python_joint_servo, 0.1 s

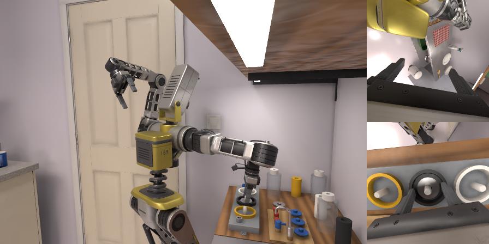R joints 92 92 -114 132 -95 73 -90, 253 -323 58, -10 14 -99, 78 62 1, 64. L joints 166 -8 -3 94 131 -98 -9, -171 33 558, 2 -64 -76, -1 -77 64, 110. Torso joints 403. Base. Camera -757 -964 586, 67 73 -12, 73 -68 -2
right.servo_j([1.610, 1.611, -1.995, 2.302, -1.656, 1.277, -1.567])
right.gripper.move(0.064)
left.servo_j([2.889, -0.134, -0.050, 1.637, 2.290, -1.703, -0.162])
left.gripper.move(0.110)
torso.move(0.403)
base.move(0.000, 0.000, 0.000)

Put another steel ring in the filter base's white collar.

right.gripper.move(0.069)
